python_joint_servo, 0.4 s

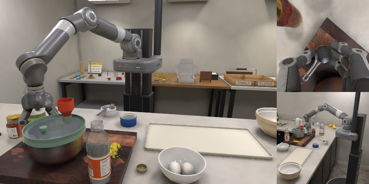R joints 18 66 18 61 -47 72 -151, 735 -139 65, -9 -10 -99, -71 71 -1, 52, tips 0 -35 175, 30 30 177, 0 40 178, -30 31 177. Torso joints 930. Base. Camera 1283 506 445, -90 -33 -28, -35 94 0
arm.servo_j([0.318, 1.152, 0.316, 1.064, -0.814, 1.262, -2.631])
arm.gripper.move(0.052)
arm.move_thumb(0.000, -0.035, 0.175)
arm.move_index(0.030, 0.030, 0.177)
arm.move_middle(0.000, 0.040, 0.178)
arm.move_ring(-0.030, 0.031, 0.177)
torso.move(0.930)
base.move(0.000, 0.000, 0.000)

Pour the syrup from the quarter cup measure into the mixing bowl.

arm.servo_j([0.320, 1.101, 0.317, 1.075, -0.811, 1.309, -2.650])
arm.gripper.move(0.037)
arm.move_thumb(0.000, -0.023, 0.172)
arm.move_index(0.030, 0.026, 0.176)
arm.move_middle(0.000, 0.022, 0.175)
arm.move_ring(-0.030, 0.026, 0.176)
